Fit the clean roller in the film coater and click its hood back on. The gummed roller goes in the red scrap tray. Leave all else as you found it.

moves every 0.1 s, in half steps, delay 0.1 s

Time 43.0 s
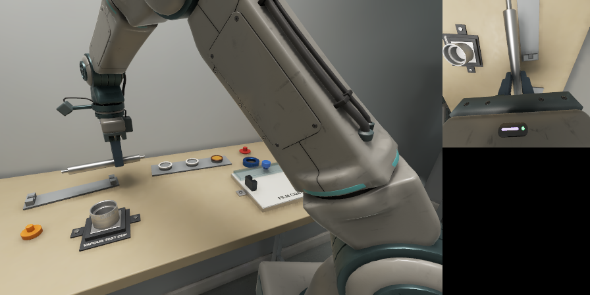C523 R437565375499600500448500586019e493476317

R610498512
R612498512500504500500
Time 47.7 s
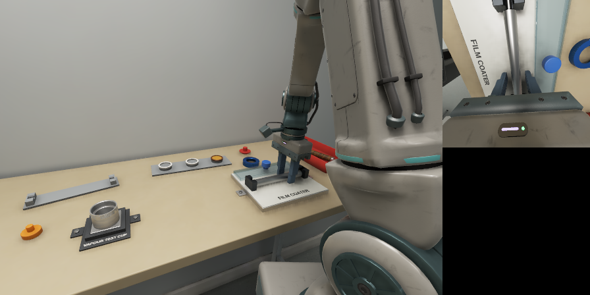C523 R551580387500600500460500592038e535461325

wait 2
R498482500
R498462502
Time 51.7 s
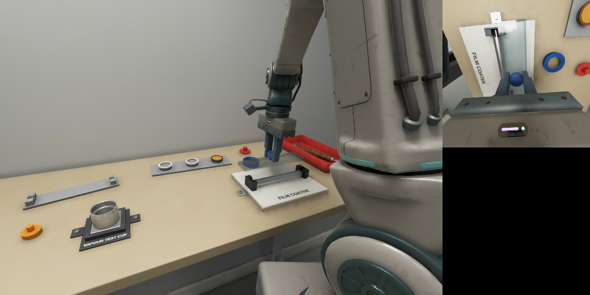C523 R541566391500600500459499591026e535459318

R512506471498500500500
R505510486
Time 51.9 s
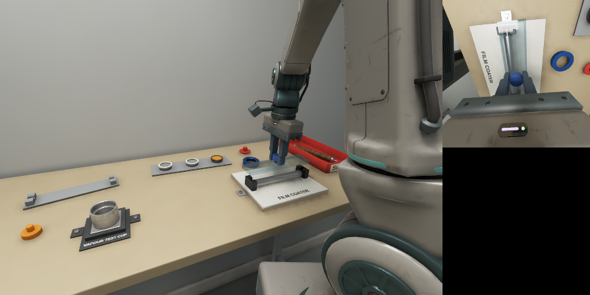C523 R544566386500600501459499591026e538457314

R502514496
R502512500
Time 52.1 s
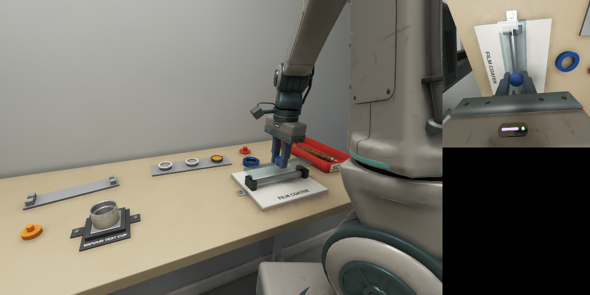C523 R544567384500600500459500591026e539457313

R500506500
hold
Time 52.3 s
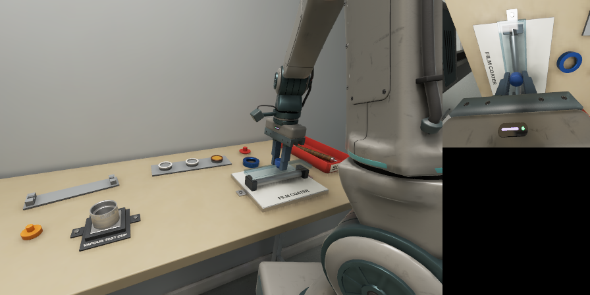C523 R544569384500600500459500591026e538457314

R500500500
hold
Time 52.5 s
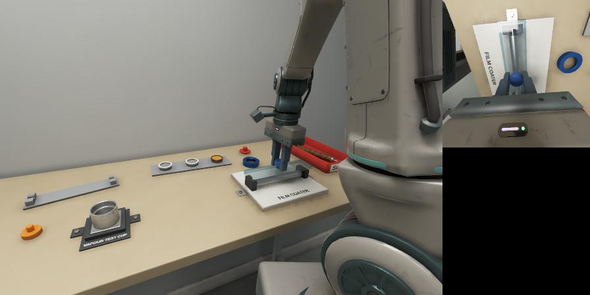C523 R544569384500600500459500591026e538457314

hold
R500502500
R500506500
R500508500
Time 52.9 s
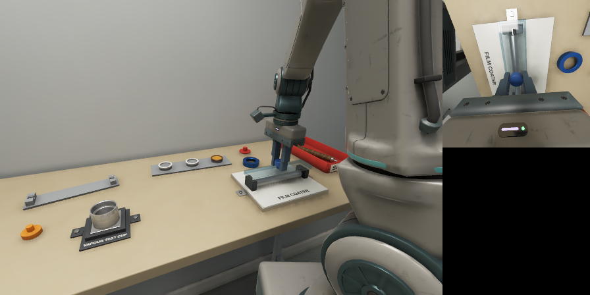C523 R544569384500600500459500591026e538457314

R500508500
R500510500
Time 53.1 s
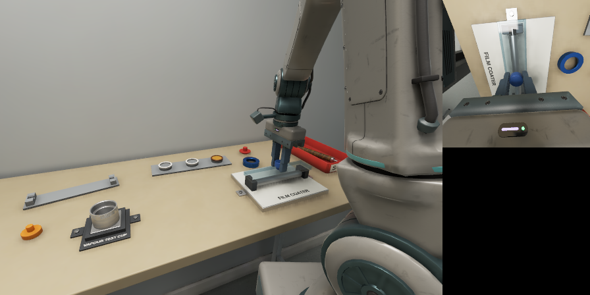C523 R544570384500600500459500591026e538457315

R500510500
R500508500
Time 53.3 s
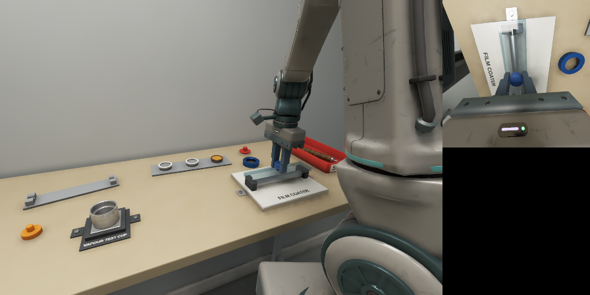C523 R544571384500600500459500591026e537458316

R500506500
hold
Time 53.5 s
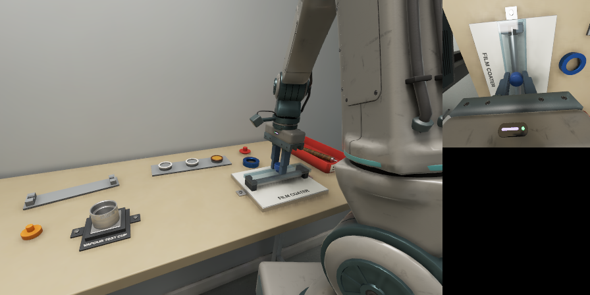C523 R544572384500600500459500591026e537458316

hold
R500510500
R500518500
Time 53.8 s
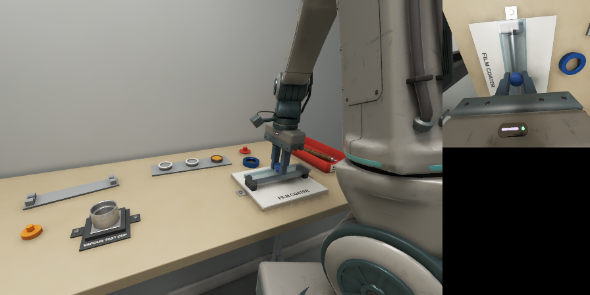C523 R544572384499600500459499591026e537458316

R500524498
R500530500
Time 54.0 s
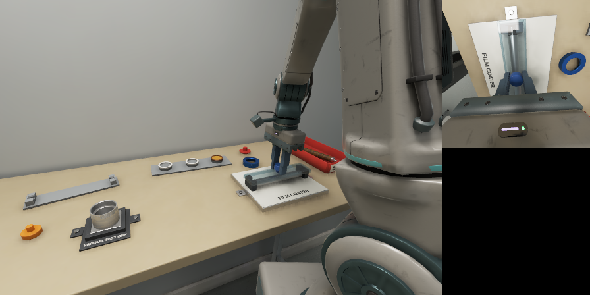C523 R544572384499600500459500591026e537458317

R500532500
R500534500
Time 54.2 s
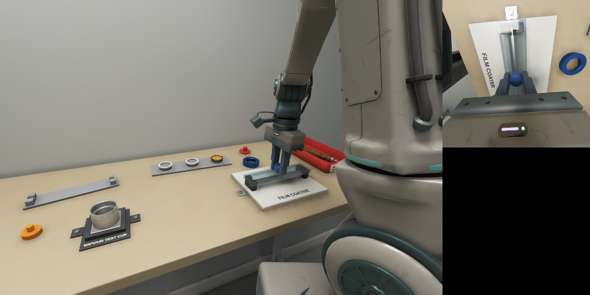C523 R544573384499600500459499591026e536458317

hold
hold
R500524500
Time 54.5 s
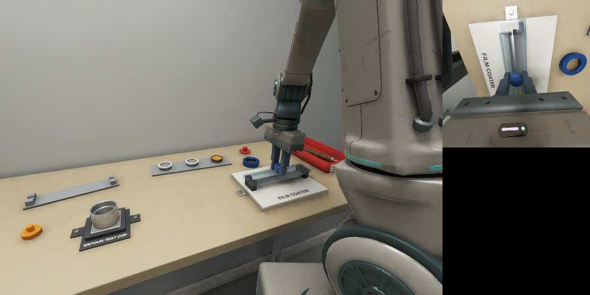C523 R544573384500600500459500591026e536458317

R500514500
R500506500
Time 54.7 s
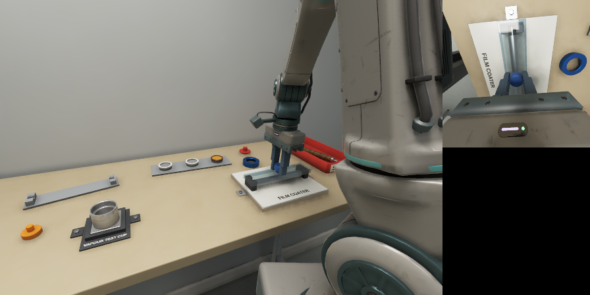C523 R544573384500600500459500591026e536458317

R500498500
hold
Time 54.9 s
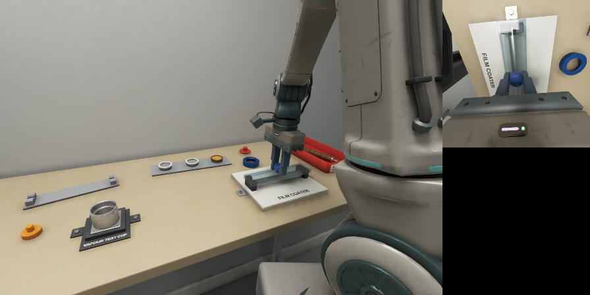C523 R544573384500600500459500591026e537458316

R500496500
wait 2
R500498500500500500522
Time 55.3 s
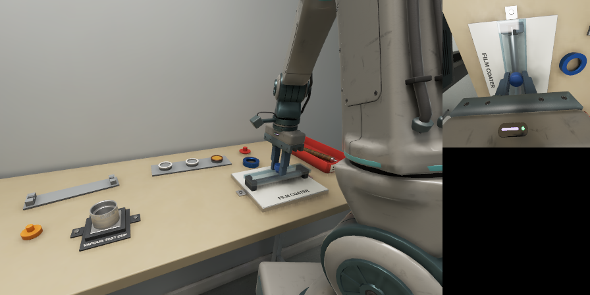C523 R544573384500600500459500591026e537458316

R500496500500500500530
R500482500
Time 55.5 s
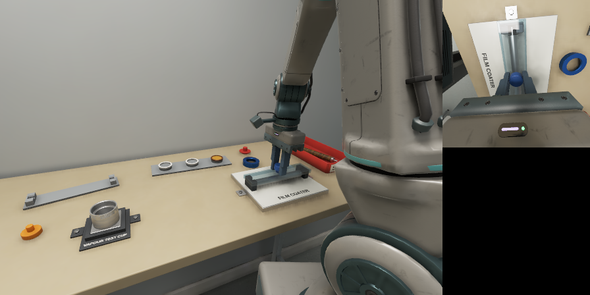C523 R544572384500600500459499591041e537458316

R500462500498500500516
R502438496
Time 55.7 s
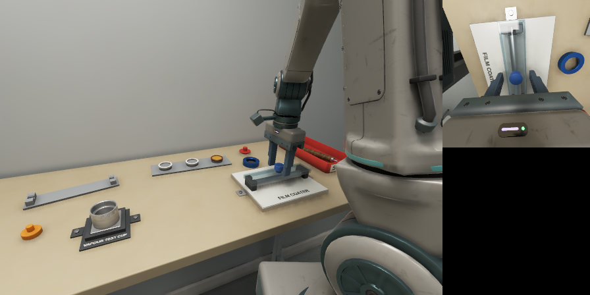C523 R544570384500600500459500591069e537457315

R505424490500500500516
R509422474
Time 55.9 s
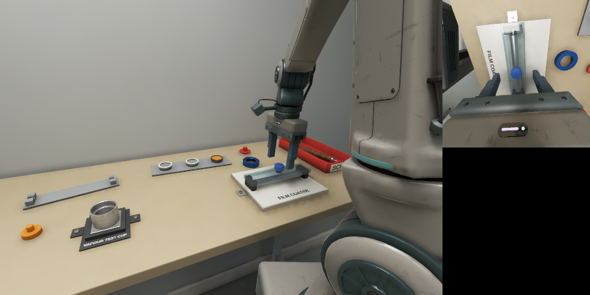C523 R545563384500600500459500591085e540456312

R516426459500500500516
R523436445
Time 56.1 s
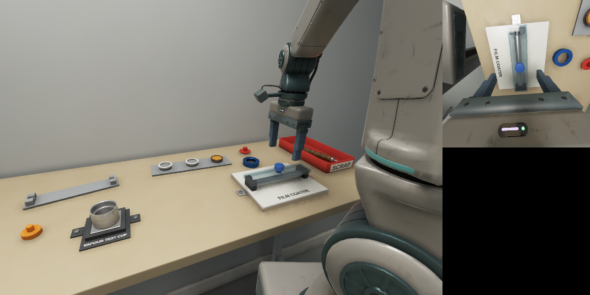C523 R546554381500600500459500591101e546455305

R527448441498500500507
R523462449
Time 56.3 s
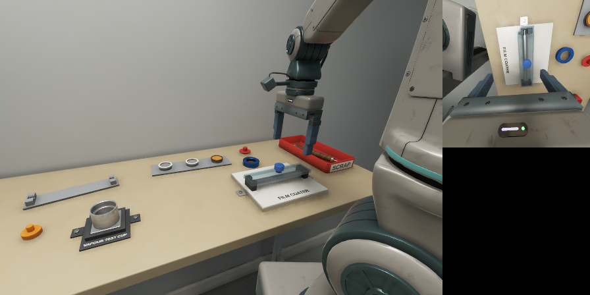C523 R549548375500600500459499591110e554454296

R514474465
R507486482
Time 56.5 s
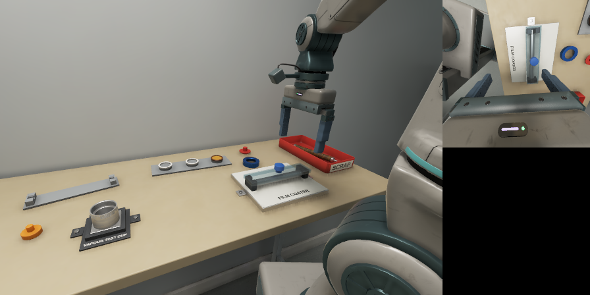C523 R551544370500600500459500591110e561454289

hold
hold
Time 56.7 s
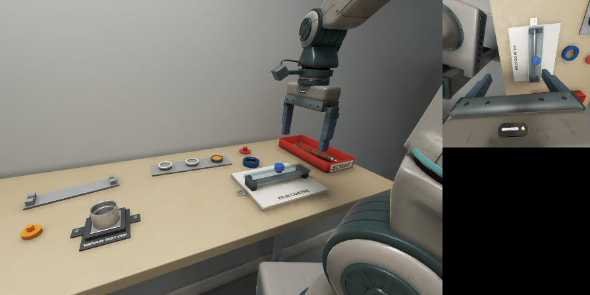C523 R551543368500600500459500591110e563455286

hold
hold
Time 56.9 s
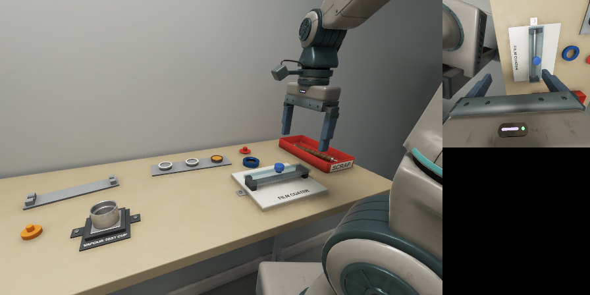C523 R551543368500600500459500591110e563455286

hold
hold
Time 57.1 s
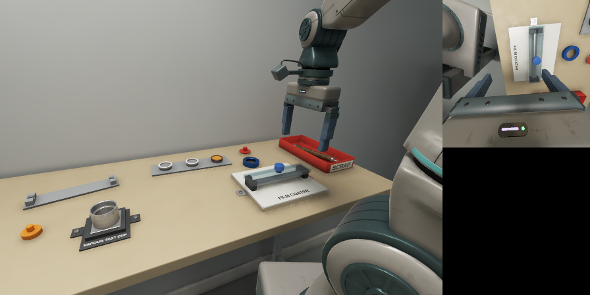C523 R551543368500600500459500591110e563455286

hold
hold
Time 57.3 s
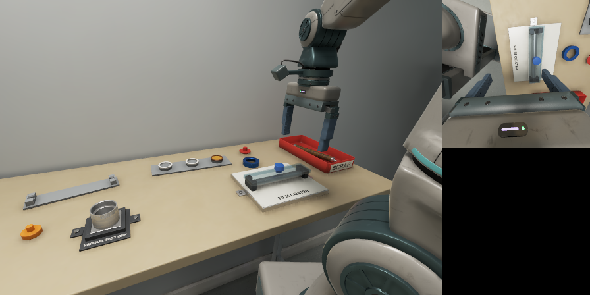C523 R551543368500600500459500591110e563455286

hold
hold
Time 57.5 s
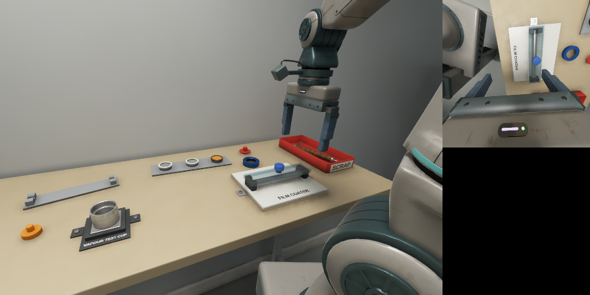C523 R551543368500600500459500591110e563455286

done
